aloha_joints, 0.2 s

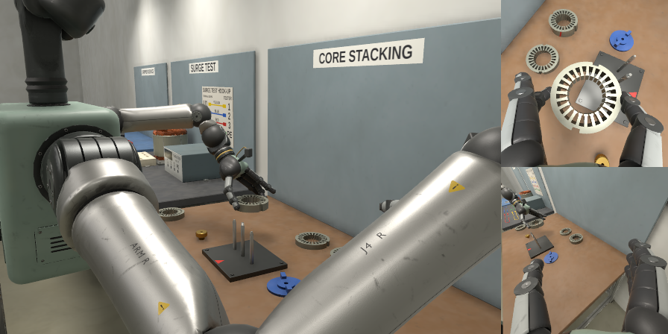R joints -2 70 38 96 -74 34 147, 527 -444 301, 61 72 -33, 75 -66 -4, 126, tips 0 -75 145, 23 74 147, 0 74 147, -23 74 147. L joints 91 60 -87 98 -59 23 151, 594 203 146, 18 -61 -77, -96 -28 0, 99, tips 0 62 145, 23 -86 142, 0 -54 147, -23 -87 141. Torso joints 713. Base. Camera -36 -800 499, 52 83 -21, 85 -53 -1
[1.584, 1.043, -1.515, 1.704, -1.035, 0.395, 2.640, 0.79, 0.000, 0.062, 0.145, 0.023, -0.086, 0.142, 0.000, -0.054, 0.147, -0.023, -0.087, 0.141, -0.034, 1.228, 0.663, 1.677, -1.298, 0.587, 2.560, 1.00, 0.000, -0.075, 0.145, 0.023, 0.074, 0.147, 0.000, 0.074, 0.147, -0.023, 0.074, 0.147, 0.713, 0.000, 0.000, 0.000]

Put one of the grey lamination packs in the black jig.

[1.586, 1.047, -1.494, 1.830, -1.030, 0.378, 2.701, 0.67, 0.000, 0.037, 0.146, 0.023, -0.089, 0.139, 0.000, -0.016, 0.142, -0.023, -0.087, 0.141, -0.035, 1.226, 0.664, 1.677, -1.299, 0.586, 2.559, 1.00, 0.000, -0.075, 0.145, 0.023, 0.074, 0.147, 0.000, 0.074, 0.147, -0.023, 0.074, 0.147, 0.714, 0.000, 0.000, 0.000]
